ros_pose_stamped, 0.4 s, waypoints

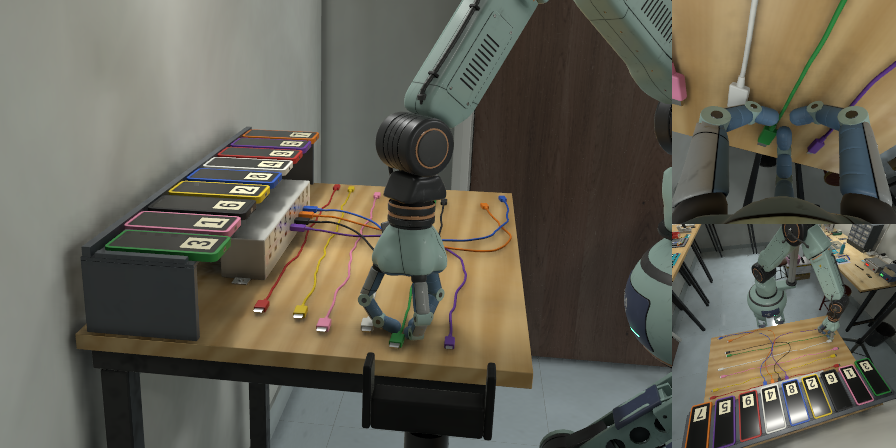R 383 302 1, 0 5 -100, -99 12 1, 15, tips 0 -15 133, 14 8 133, -13 8 132. Base. Camera 321 1302 474, 15 -94 -31, -99 -16 1
pose: {position: {x: 0.3830, y: 0.3023, z: 0.0006}, orientation: {x: -0.661, y: 0.750, z: 0.019, w: 0.017}}
gripper: {position: 0.0150}
thumb: {thumb_x: 0.0000, thumb_y: -0.0154, thumb_z: 0.1325}
index: {index_x: 0.0136, index_y: 0.0079, index_z: 0.1325}
middle: {middle_x: -0.0132, middle_y: 0.0079, middle_z: 0.1323}
base: {forward: 0.0000, left: 0.0000, turn_left: 0.000}

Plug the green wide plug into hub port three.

pose: {position: {x: 0.3830, y: 0.3023, z: -0.0034}, orientation: {x: -0.661, y: 0.750, z: 0.019, w: 0.017}}
gripper: {position: 0.0136}
thumb: {thumb_x: 0.0000, thumb_y: -0.0131, thumb_z: 0.1323}
index: {index_x: 0.0119, index_y: 0.0070, index_z: 0.1325}
middle: {middle_x: -0.0112, middle_y: 0.0064, middle_z: 0.1323}
base: {forward: 0.0003, left: 0.0000, turn_left: 0.000}
